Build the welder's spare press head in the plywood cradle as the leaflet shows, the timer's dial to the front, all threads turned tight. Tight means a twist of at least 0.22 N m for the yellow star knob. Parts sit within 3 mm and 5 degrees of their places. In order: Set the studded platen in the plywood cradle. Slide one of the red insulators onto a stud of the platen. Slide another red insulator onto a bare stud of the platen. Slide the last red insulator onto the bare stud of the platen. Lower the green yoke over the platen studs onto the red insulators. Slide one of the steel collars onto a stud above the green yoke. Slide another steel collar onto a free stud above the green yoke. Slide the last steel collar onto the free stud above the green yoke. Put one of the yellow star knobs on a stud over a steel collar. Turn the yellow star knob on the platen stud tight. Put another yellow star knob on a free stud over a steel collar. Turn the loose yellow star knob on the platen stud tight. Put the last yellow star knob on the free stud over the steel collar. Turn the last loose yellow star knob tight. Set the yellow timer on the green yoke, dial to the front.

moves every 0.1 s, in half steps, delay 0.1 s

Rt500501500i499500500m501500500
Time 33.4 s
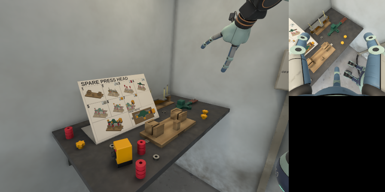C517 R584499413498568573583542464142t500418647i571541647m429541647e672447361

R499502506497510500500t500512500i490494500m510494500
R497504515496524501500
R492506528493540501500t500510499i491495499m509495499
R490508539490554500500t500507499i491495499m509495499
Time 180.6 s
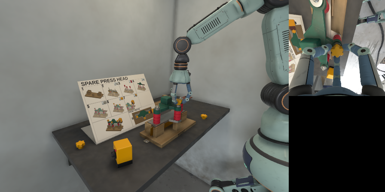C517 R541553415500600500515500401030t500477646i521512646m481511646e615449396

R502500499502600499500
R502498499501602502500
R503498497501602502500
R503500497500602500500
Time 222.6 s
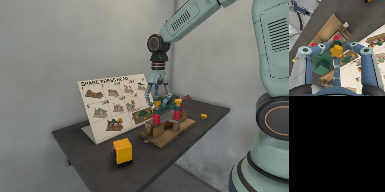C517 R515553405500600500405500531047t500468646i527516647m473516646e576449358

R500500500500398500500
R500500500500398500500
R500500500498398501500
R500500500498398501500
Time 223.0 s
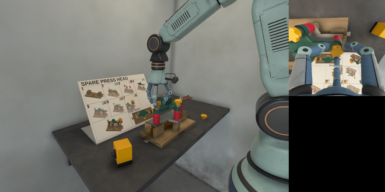C517 R515553405500600500410500456047t500468646i527516647m473516646e576449358

R500500500500400500500
R500500500500400500500
R500500500500400500500
R500500500498400501500
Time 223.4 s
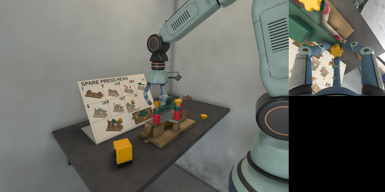C517 R515553405500600500464500407047t500468646i527516647m473516646e576449358

R500500500498398501500
R500500500501398502500
R500500500501410502500
R500500500500428500500
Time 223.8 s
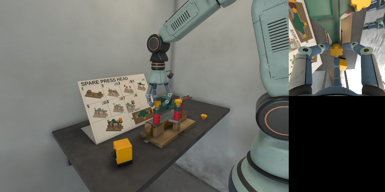C517 R515553405500600500538500407047t500468646i527516647m473516646e576449358

R500500500500456500500
R500500500500480500500
hold
hold
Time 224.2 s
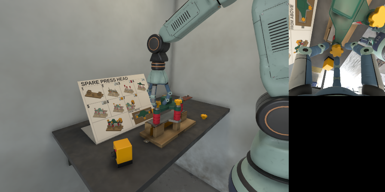C517 R515553405500600500562500421047t500468646i527516647m473516646e576449358

hold
hold
hold
R500502500
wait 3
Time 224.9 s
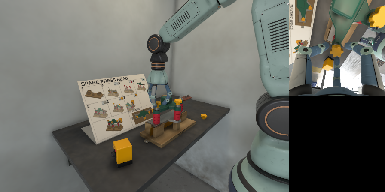C517 R515553405500600500562500421047t500468646i527516647m473516646e576449358

Rt500504500i496497500m504498500
hold
Ri496497500m504498500
Rt500504500i496497500m504498500
Ri496497500m504498500
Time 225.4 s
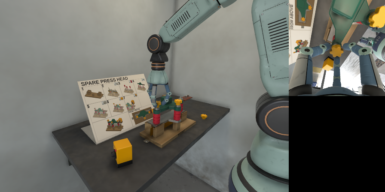C517 R515553405500600500562500421037t500473646i522513647m477513646e576449358

Rt500504500i496498500m504498500
Rt500504500i495498500m504498500
Rt500499500i500500499m504498500
Rt500504499i493496497m506496498
R500500500t500515493i480488488m518489489
Rt500521490i473485484m524486484
